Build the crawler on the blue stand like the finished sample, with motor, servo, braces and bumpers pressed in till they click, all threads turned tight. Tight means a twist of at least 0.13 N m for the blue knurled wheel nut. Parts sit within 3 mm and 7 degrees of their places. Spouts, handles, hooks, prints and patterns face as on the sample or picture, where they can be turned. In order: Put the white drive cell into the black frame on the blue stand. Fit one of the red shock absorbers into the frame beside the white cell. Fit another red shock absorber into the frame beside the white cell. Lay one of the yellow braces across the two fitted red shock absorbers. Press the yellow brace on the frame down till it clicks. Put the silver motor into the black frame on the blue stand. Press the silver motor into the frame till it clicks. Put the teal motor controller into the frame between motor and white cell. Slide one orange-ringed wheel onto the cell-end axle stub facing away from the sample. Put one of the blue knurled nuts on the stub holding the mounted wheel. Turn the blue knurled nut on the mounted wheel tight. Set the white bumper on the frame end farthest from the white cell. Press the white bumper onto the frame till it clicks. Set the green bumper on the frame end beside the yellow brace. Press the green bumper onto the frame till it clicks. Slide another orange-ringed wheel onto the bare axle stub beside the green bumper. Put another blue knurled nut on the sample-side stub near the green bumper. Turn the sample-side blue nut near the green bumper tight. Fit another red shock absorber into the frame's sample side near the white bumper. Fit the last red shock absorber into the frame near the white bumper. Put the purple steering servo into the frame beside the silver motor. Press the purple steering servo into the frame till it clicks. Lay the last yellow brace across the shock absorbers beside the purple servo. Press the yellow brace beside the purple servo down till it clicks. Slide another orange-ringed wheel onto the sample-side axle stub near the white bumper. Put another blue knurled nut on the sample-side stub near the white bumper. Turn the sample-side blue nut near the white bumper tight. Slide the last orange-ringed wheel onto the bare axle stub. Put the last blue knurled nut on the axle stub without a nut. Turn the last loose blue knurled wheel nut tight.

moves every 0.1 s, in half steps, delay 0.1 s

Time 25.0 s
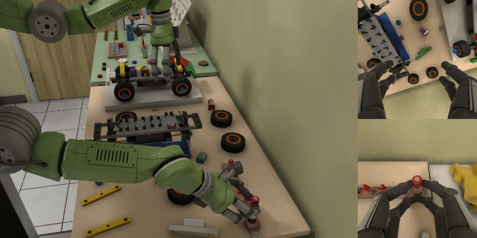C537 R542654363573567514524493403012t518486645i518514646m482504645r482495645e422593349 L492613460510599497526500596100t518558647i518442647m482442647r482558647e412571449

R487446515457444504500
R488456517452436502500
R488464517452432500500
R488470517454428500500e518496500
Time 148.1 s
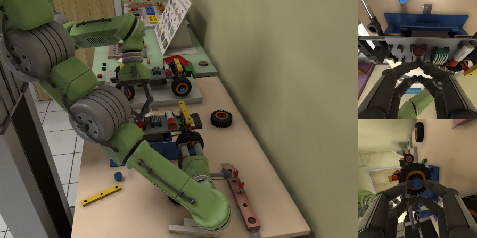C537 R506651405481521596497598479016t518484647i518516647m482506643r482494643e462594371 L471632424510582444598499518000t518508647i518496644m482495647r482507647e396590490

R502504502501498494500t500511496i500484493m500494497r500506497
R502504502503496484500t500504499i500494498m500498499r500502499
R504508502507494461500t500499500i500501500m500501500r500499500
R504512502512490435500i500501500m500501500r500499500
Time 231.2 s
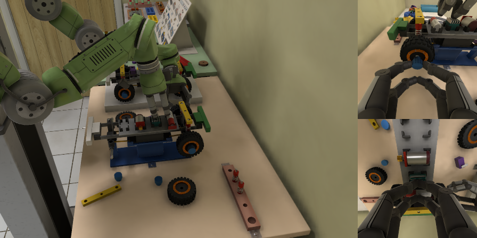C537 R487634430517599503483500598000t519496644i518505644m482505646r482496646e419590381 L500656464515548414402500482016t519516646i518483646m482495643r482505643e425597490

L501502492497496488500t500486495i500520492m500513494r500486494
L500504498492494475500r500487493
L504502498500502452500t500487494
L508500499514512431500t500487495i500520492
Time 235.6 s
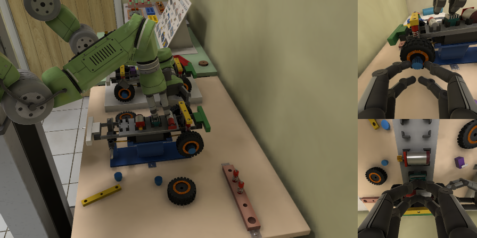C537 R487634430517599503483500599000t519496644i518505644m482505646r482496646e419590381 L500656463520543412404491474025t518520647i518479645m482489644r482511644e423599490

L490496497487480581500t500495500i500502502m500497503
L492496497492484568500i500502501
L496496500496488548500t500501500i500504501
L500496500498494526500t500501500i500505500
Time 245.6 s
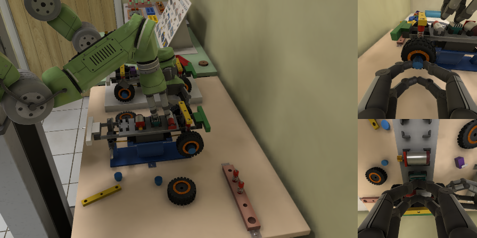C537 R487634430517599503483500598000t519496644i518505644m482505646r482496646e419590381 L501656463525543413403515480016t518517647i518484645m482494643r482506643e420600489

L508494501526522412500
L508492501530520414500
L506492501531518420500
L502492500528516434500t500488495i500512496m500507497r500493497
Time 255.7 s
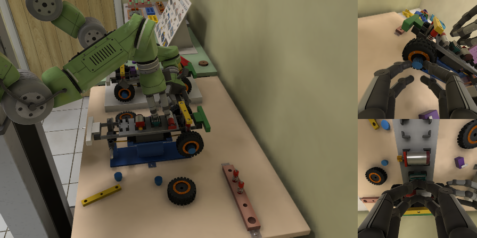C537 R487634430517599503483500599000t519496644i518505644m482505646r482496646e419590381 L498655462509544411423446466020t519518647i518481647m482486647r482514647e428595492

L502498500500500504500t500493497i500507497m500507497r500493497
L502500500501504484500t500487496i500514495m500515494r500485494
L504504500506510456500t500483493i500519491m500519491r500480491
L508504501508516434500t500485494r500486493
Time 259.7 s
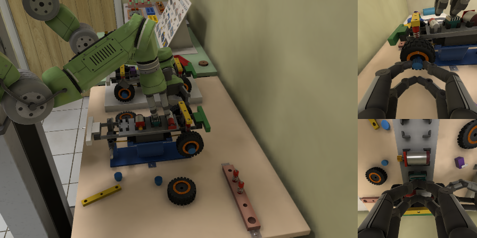C537 R487634430517599503483500598000t519496644i518505644m482505646r482496646e419590381 L501655463528542414406531485016t518516647i518484646m482494644r482505644e418600488

L508492501530520414500t500490496i500513495m500506497r500494497
L506492501529518420500i499512496
L504492500528516432500t500492497i500508498m500504498r500496498
Lt500497499i500503500m500501500r500499500
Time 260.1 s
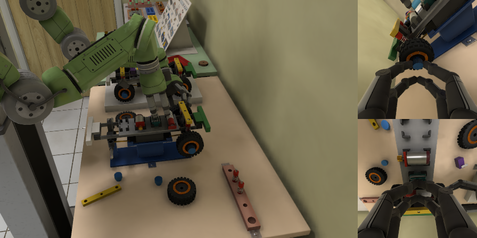C537 R487634430517599503483500598000t519496644i518505644m482505646r482496646e419590381 L504653463541540418438578507017t519517647i518485645m482494644r482506644e412602485

L498500498500500498500t499500500i500499501m500499500r500501500
L496504498487494531500t500501500i500499500m500499500r500501500
L496508498479490554500t500501500i500498500m500498500r500502500
L494508497474484572500t500502500i500498500m500498500r500502500
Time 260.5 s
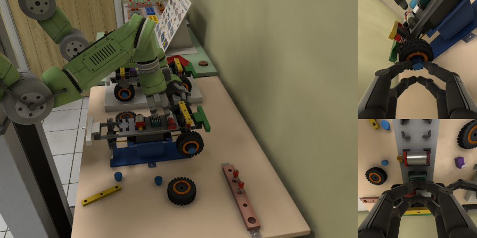C537 R487634430517599503483500599000t519496644i518505644m482505646r482496646e419590381 L503654463537541417426567500021t518519648i518482646m482492644r482507644e414602486

L492508497471480584500t500504499i500495499m500493500r500507500
L490506497472480590500t500502499i500495499m500490501r500510501
L490504497476480590500i500496500m500490502r500510502
L490500499480478591500i500499501m500493502r500508502
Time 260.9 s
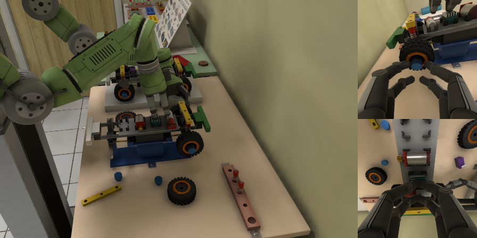C537 R487634430517599503483500599000t519496644i518505644m482505646r482496646e419590381 L500655462523543413403508479028t518521647i518477646m482484645r482516645e421599489

L490498499482478589500t500497500i500501501m500500502r500500502
L492496497487480581500t500495500i500507501m500503501r500497501
L494494497492484570500t500495500i500505500m500504500
L496496498496488548500t500495500i500505500m500504500r500497500
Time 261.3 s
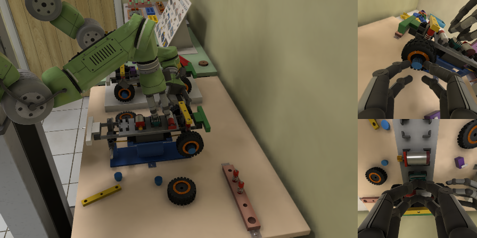C537 R487634430517599503483500598000t519496644i518505644m482505646r482496646e419590381 L498654462509544410422447467021t518517647i518480647m482484647r482516647e427595492

L498498498498492526500t500499499m500502499r500498499
L500500498500498504500t500494498i500510497m500508497r500491497
L502502498502504482500t500490496i500515494m500513494r500486494
L506504499506512456500t500494498i500510496m500507497r500492497
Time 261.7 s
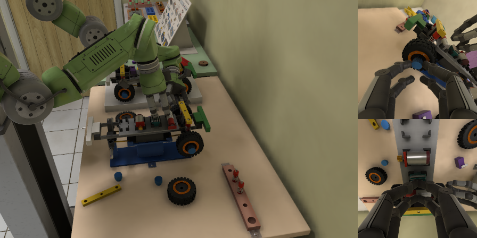C537 R487634430517599503483500598000t519496644i518505644m482505646r482496646e419590381 L498655462510544411420450467017t518516646i518482647m482493643r482507643e428595492

L508504501510516435500t500494498
L510504501513520421500i500509497m500501500
L510502499516520415500t500493498i500510497m500502500r500498500
L512498499518522411500t500494498i500509498r500499500
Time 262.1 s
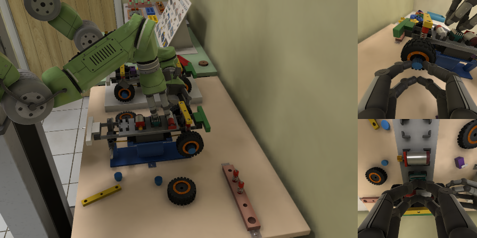C537 R487634430517599503483500598000t519496644i518505644m482505646r482496646e419590381 L500655462521543412403497476017t518516646i518483646m482493643r482507644e422598489

L510496501522522412500t500492497i500511497m500504499r500497499
L510494501526520412500t500491496i500513496m500505498r500495498
L508492501530520412500t500489496i500514495m500507497r500493497
L506492501531518420500t500490496i500512496m500505498r500495498
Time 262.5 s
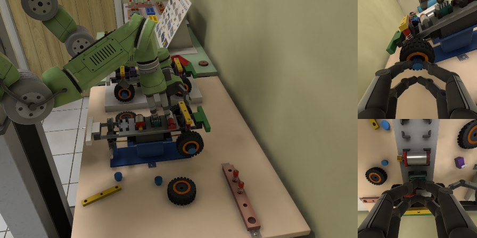C537 R487634430517599503483500599000t519496644i518505644m482505646r482496646e419590381 L502654463535541416420560496017t519516647i518483646m482494644r482506644e415601486

L506494501528516432500t500494498i500506498m500501499r500499499
Rt500528482 L504498502515508463500t500498499i500502499m500501500r500499500
L502502502500500498500t499501500i500499500m500499500r500501500
L500504500487494531500t499502500m500499500r500501500
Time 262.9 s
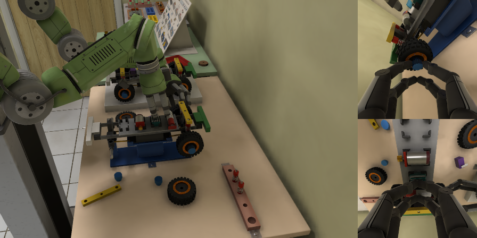C537 R487634430517599503483500599000t519497644i518505644m482505646r482496646e419590381 L503653463541540418440579508019t519517647i518482647m482493644r482507644e411602485

L498506498479488552500t499502500i500499500m500498500r500502500
L494508497474484572500t500502500i500498500m500497500r500503500
L492508497471482584500t500503500i500496500m500496500r500504500
L490506497472480590500t500502500i500496500
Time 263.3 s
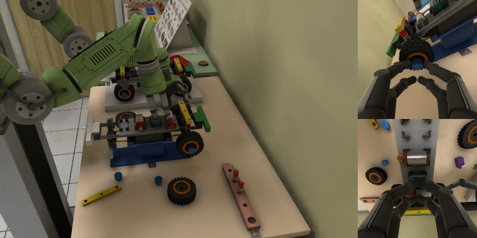C537 R487634430517599503483500599000t519497644i518505644m482505646r482496646e419590381 L502655463530542414410542488024t518520647i518480647m482490644r482510644e417601488

L490502497476478592500i500498500m500494501r500506501
L490500497480478591500i500501500m500493502r500508502
L490498497482478589500t500497500i500503500m500497503r500502502
L490496497487480581500t500494500i500505500m500500502r500500502
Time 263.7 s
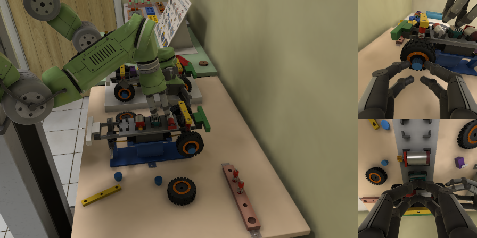C537 R487634430517599503483500598000t519497644i518505644m482505646r482496646e419590381 L499655462516543411408475471026t518521647i518479647m482484646r482516646e424597490

L494494497492482568500i500505500
L496496498496488548500t501497500i500501500m500501500r500501500
L498498498498494528500t501497498i500507498m500505498r500495498
L500500498500500504500t500492496i500514495m500512495r500488495
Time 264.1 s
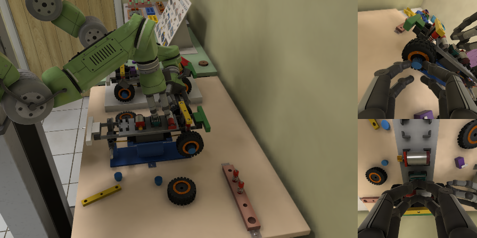C537 R487634430517599503483500598000t519497644i518505644m482505646r482496646e419590381 L497654462508544410426442466020t518517647i518480647m482486646r482515646e428594492

L504502498502504482500i500515494m500513495r500487495
L506504501506510456500t500493498i500512496m500507498r500492498
L508504501508516434500t500495499i500509497m500501500r500499500
L510504501513520421500
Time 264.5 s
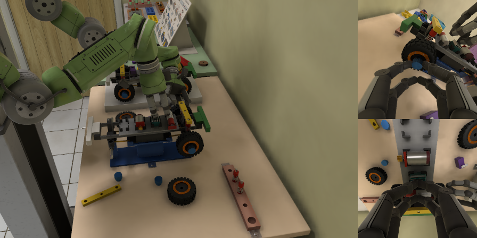C537 R487634430517599503483500598000t519497644i518505644m482505646r482496646e419590381 L499655462514543411411467470018t519516646i518482646m482493644r482507644e426596491

L508504501516520415500t500493498i500509497m500502499r500498499
L510502499520520411500t500492497i500511496m500504498r500496498
L510498499524522410500t500494498i500508498m500501500r500499500
L510496501528520412500t499493498i501510497m500503499r500497499
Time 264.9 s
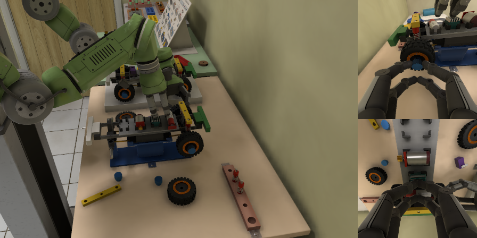C537 R487634430517599503483500599000t519497644i518505644m482505646r482496646e419590381 L501655462528542414406531485016t519515646i518483646m482493644r482507644e418600488

L510496503530520414500t499492497i501512496m500505498r500495498
L508494503529518420500t499491496i501515494m500507496r500493496
L508494501528516430500t499490496i501516494m500509496r500491496
L506496501518508459500t499488495i501517493m500510495r500490495
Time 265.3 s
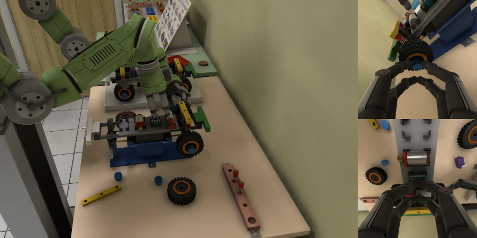C537 R487634430517599503483500599000t519497644i518505644m482505646r482496646e419590381 L503653463540540418438578507016t519515646i518483646m482494643r482506643e412602485

L504500502507502485500i501518492m500511495r500489495
Li501518493
L506502503i502518493
Li502517493
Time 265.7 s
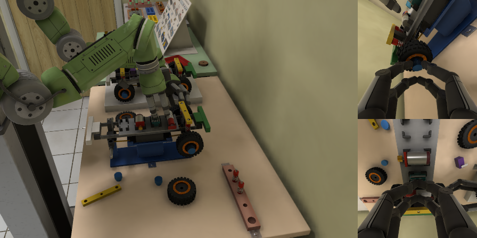C537 R487634430517598503483500599000t519497644i518505644m482505646r482496646e419590381 L503653463542539418444582510014t519514646i518484645m482494643r482506643e410602484

L506502503500500502500t499491496i501513495m500508496r500492496
L506504503497498508500t500497499i500505499m500503499r500497499
L506506503495496516500t500501500i500499500m500499500r500501500
L506508501487494531500t500501500i500499500m500499500r500501500
L502510500482490547500t500502500i500499500m500498500r500502500
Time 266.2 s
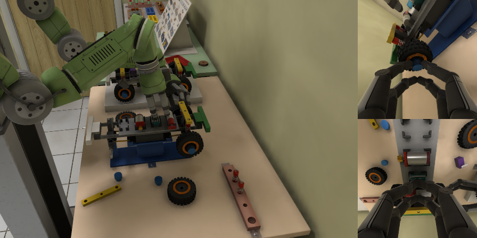C537 R487634430517598503483500599000t519497644i518505644m482505646r482496646e419590381 L503653463541540418438578507018t520516646i518482646m482493644r482507644e412602485

L500508500479488556500t500502500i500499500m500498500r500502500
L496506498479486560500t500504500i500497500m500496500r500504500
L494506497478486562500i500497500m500497500r500503500
L494504497480486565500i500498499m500497500r500503500
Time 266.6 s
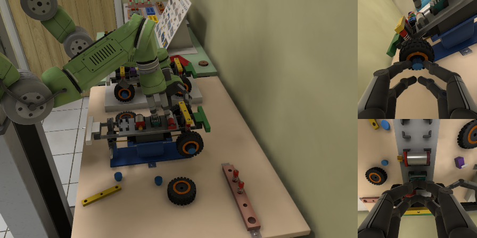C537 R487634430517599503483500598000t519497644i518505644m482505646r482496646e419590381 L502655462532542415412547490023t520519646i518480646m482490644r482510644e417601488

L494502497482486565500t499500500i500499500m500493501r500507501
L494502497484486563500t499500500i500501500m500492502r500508502
L492500497487486559500i500501501m500493502
L494498497489488553500t499498500m500499502r500501502
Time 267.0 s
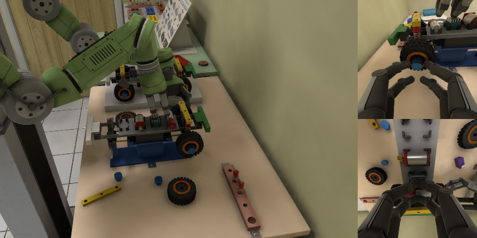C537 R487634430517599503483500598000t519497644i518505644m482505646r482496646e419590381 L500655462521543412403500477026t519521646i518479646m482484645r482516645e422598490

L496500498493490539500t500496500i500506500r500498501
L498500498496494524500t500496500i500504500m500503501r500497501
L500500498499496512500t500495500i500501500m500504500r500496500
Lt500495500i500499500m500504500r500496500
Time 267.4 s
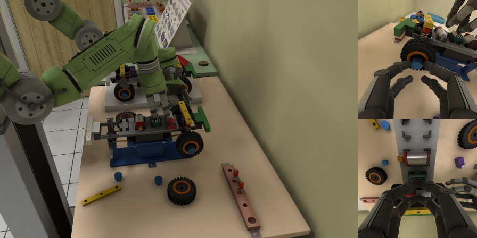C537 R487634430517599503483500598000t519497644i518505644m482505646r482496646e419590381 L499655462516543411408475472021t518518646i518481647m482484646r482516646e425597491

L500500498500500500500t500499500i500502500m500501500r500499500
Lt500491496i500517494m500513494r500487494
Lt500482491i500531485m500525486r500475486
L502502498502500496500t500479489i500533483m500527484r500472484
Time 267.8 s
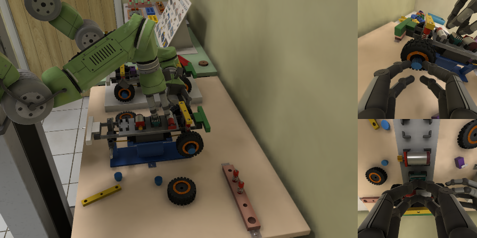C537 R487634430517599503483500598000t519497644i518505644m482505646r482496646e419590381 L499655462515543411408474471018t518516646i518482647m482491644r482508644e425597491

L502502498504504480500t500486494i500523490m500513494r500487494
L504502500507508464500t501485493i500523490m500513494r500487494
L506500501510510457500t500483492i500527487m500516492r500484492
L506500501510512455500t500481491i500530485m500520489r500480489
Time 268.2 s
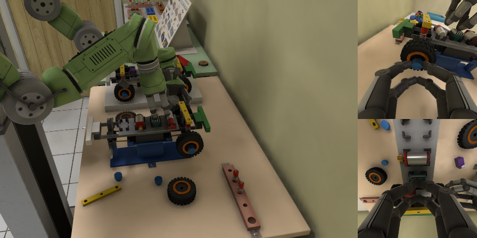C537 R487634430517599503483500598000t519497644i518505644m482505646r482496646e419590381 L500655462519543412404492475016t519515646i518483646m482494643r482505643e422598490

L506500499510512453500t499479489i500534482m500523486r500477486
L506500499510510457500t499478488i500535480m500524485r500476485
L504500500506506472500
Lt499478489i500535481
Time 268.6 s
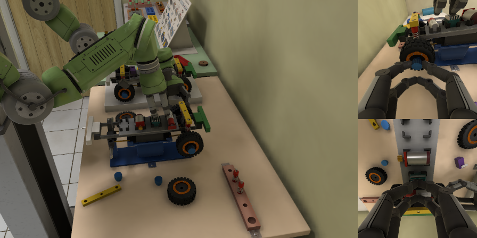C537 R487634430517599503483500598000t519497644i518505644m482505646r482496646e419590381 L501655462526542413404523483015t519514645i518483646m482495642r482505642e420600488

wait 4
L502500498
hold
hold
L500500498499498508500t499483493i501527487m500518490r500482490
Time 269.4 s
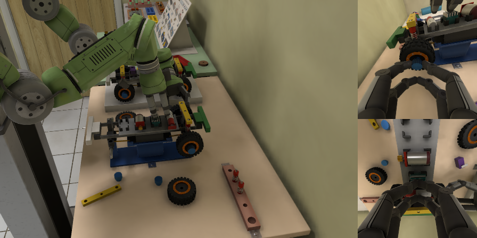C537 R487634430517599503483500598000t519497644i518505644m482505646r482496646e419590381 L501655462526542413405525483015t519514645i518483646m482495642r482505642e420600488

L500500498496496518500t500494498i500510497m500507497r500493497
L498500498493492530500t500501500i500499500m500499500r500501500
L496500498491490539500m500499500r500501500
L494500497490490545500t500501499i500498500m500499500r500501500
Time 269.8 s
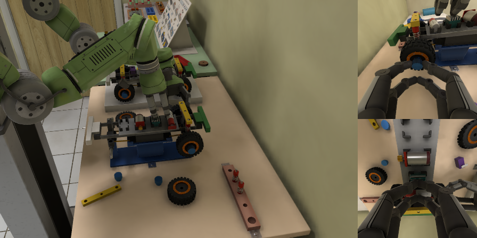C537 R487634430517599503483500598000t519497644i518505644m482505646r482496646e419590381 L501655462523543413403508478018t519517646i518482646m482493643r482506643e421599489

L496500498490490545500t499501501m500496504r500504504
L498500498493492538500t499489497i500517494m500510497r500490497
L498500500496494528500t499477490i500534483m500526485r500474485
L500500498499496514500t500467481i500545470m500538470r500462470
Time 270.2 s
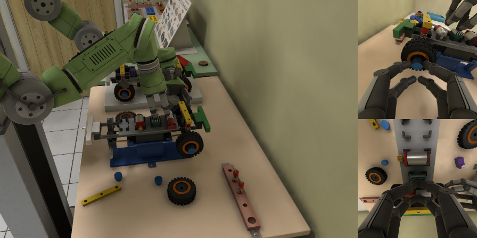C537 R487634430517599503483500598000t519497644i518505644m482505646r482496646e419590381 L500655462516543411406478472018t518517646i518483646m482494644r482506644e425597491

L500500498t500473485i500537478m500529479r500471479
Lt500478490i500530486m500523487r500477487
Lt500485494i500522491m500514493r500485493
hold
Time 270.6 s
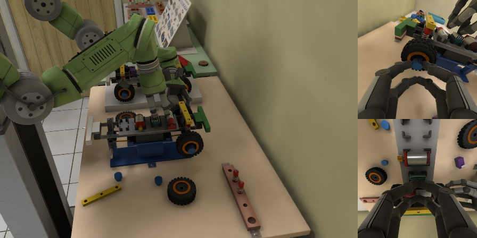C537 R487634430517599503483500599000t519497644i518505644m482505646r482496646e419590381 L499655462515543411408474471016t518515645i518483646m482495643r482505643e425597491

L502500500500500496500t500483493i500525489m500517491r500482491
L502502500504504480500r500482490
L504502500507508464500t500484493i500523490m500515492r500484491
L506502501510510457500t500484494r500484492
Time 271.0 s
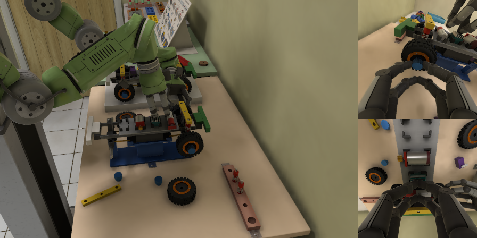C537 R487634430517599503483500598000t519497644i518505644m482505646r482496646e419590381 L500655462518543412405484473016t519516646i518483646m482495644r482505644e423598490

L506502499510512455500t500481492i500527487m500520489r500480489
L506500499510512455500t500485494i500523490m500515492r500484492
L506500499510510457500t499483493i500525489m500517491r500482491
L504500498506506472500t499480491i500530485m500522488r500478487
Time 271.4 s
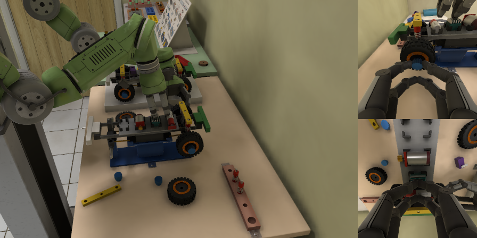C537 R487634430517599503483500598000t519497644i518505644m482505646r482496646e419590381 L501655462524543413403517481016t520515646i518483646m482495644r482505644e420599489

Lt499477488i500534481m500526484r500474483
L502500498t499474486i500538477m500530480r500470479
Lt499472484i500542474m500533477r500467476
Lt499477488i500535481m500527482r500472482
Lt500492497i500513495m500510495r500490495
Lt500501500i500499500m500499500r500501500
Lt500501500i500499500m500499500r500501500
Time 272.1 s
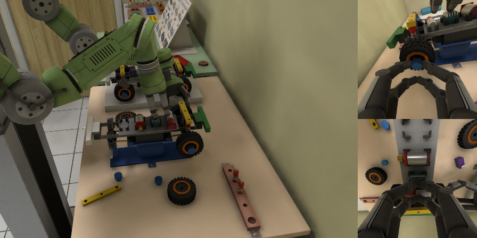C537 R487634430517599503483500598000t519497644i518505644m482505646r482496646e419590381 L501655462526542413405525483017t520516646i518483646m482494644r482506644e420600489

Lt500502500i500498500m500498500r500502500
Lt500502500i500498500m500498500r500502500
Lt500504500i500496500m500497500r500503500
Lm500497500
L500500500i500499500
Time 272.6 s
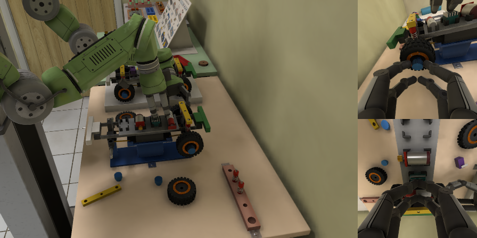C537 R487634430517599503483500599000t519497644i518505644m482505646r482496646e419590381 L502655462526542413405525483025t520520646i518478646m482491644r482509644e420600489

hold
Lt499500500i500502500m500496501r500504501
Lt499499500i500501500m500492501r500508501
Lm500491502r500509502
hold
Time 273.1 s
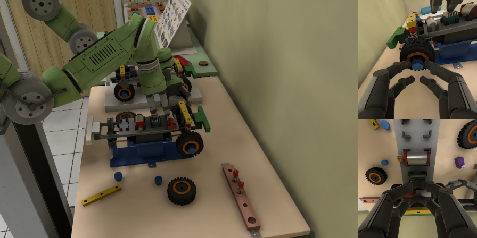C537 R487634430517599503483500599000t519497644i518505644m482505646r482496646e419590381 L502655462526542413405525483025t519520646i518479646m482484645r482516645e420600489

Lm500496501r500504501
Rt500527482i500460470m500459467r500542467 L500500500t499501501
R498508498t500519488i500469480m500468478r500532478 L497496510r500502500
R498498498t500502498i500491495m500491494r500509494 L494488520
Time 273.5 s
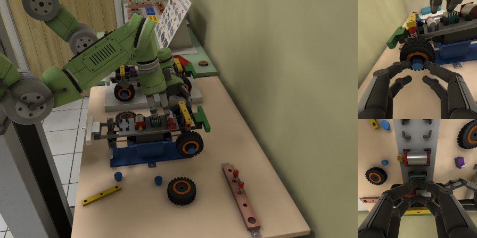C537 R487634430516599503483500599000t519496644i518505644m482505646r482496646e419590381 L501655463526542413405525483025t518521647i518479646m482480646r482520646e420600489

R498490498t500489502i500508501m500509500r500491500 L496470528m500499501
R500482496t500489502i500511502m500511501r500489501 L497452532
R507472493 L502430528
R521468486t500497501i500505502m500505501r500495501 L509416517
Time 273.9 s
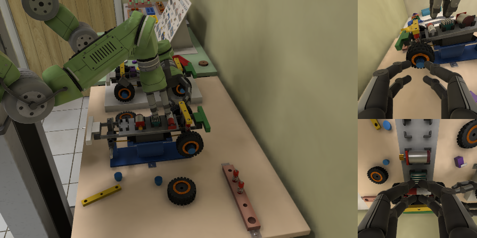C537 R488630429517599503483500599012t519486646i518513646m482514646r482487646e419589381 L501645469527542413405525483026t518521647i518479646m482479647r482521646e419597489

R551470470500494502500t500496500i500505500m500505500r500494500 L511430507
R580478455498486504500i500504500m500504500 L510456501
R599486446495476506500 L506480499
R606496441493468507500 L502494500
